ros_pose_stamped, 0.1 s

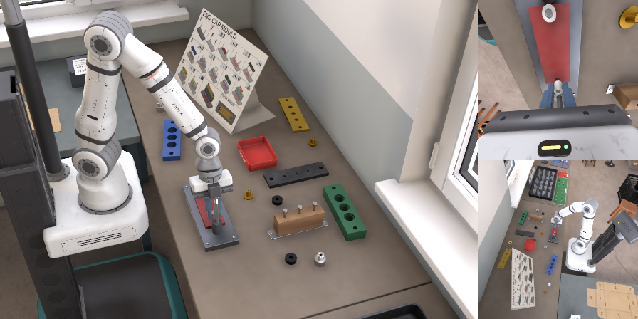R 345 -211 805, 0 -21 -98, 100 1 0, 16. Base. Camera 69 -1370 2015, 22 73 -65, 96 -29 0
pose: {position: {x: 0.3452, y: -0.2109, z: 0.8049}, orientation: {x: 0.701, y: 0.705, z: -0.076, w: 0.075}}
gripper: {position: 0.0157}
base: {forward: 0.0000, left: 0.0000, turn_left: 0.000}

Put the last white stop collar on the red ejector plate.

pose: {position: {x: 0.3447, y: -0.2107, z: 0.7897}, orientation: {x: 0.701, y: 0.705, z: -0.075, w: 0.075}}
gripper: {position: 0.0015}
base: {forward: 0.0001, left: 0.0000, turn_left: 0.000}
